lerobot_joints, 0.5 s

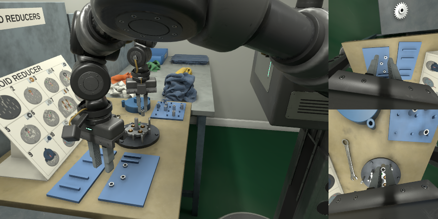R joints 108 3 -119 89 -62 18 68, 536 -52 931, 0 0 -100, -95 -31 0, 12. L joints 117 40 -126 105 -67 15 45, 520 331 967, 0 0 -100, 96 -29 0, 26. Torso joints 721. Base. Camera 300 713 1306, 17 -89 -43, -98 -19 0
{"right_j1.pos": 107.7, "right_j2.pos": 2.6, "right_j3.pos": -119.2, "right_j4.pos": 88.9, "right_j5.pos": -62.1, "right_j6.pos": 18.4, "right_j7.pos": 68.3, "right_grip.pos": 11, "left_j1.pos": 116.9, "left_j2.pos": 39.5, "left_j3.pos": -126.3, "left_j4.pos": 104.6, "left_j5.pos": -67.4, "left_j6.pos": 15.0, "left_j7.pos": 45.0, "left_grip.pos": 24, "t1.pos": 721.0, "forward.pos": 0.0, "left.pos": 0.0, "turn_left.pos": 0.0}

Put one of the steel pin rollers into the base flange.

{"right_j1.pos": 106.3, "right_j2.pos": -1.1, "right_j3.pos": -119.0, "right_j4.pos": 84.2, "right_j5.pos": -62.2, "right_j6.pos": 19.0, "right_j7.pos": 68.0, "right_grip.pos": 6, "left_j1.pos": 116.9, "left_j2.pos": 39.6, "left_j3.pos": -126.3, "left_j4.pos": 104.6, "left_j5.pos": -67.4, "left_j6.pos": 15.1, "left_j7.pos": 44.9, "left_grip.pos": 24, "t1.pos": 721.1, "forward.pos": 0.0, "left.pos": 0.0, "turn_left.pos": 0.0}
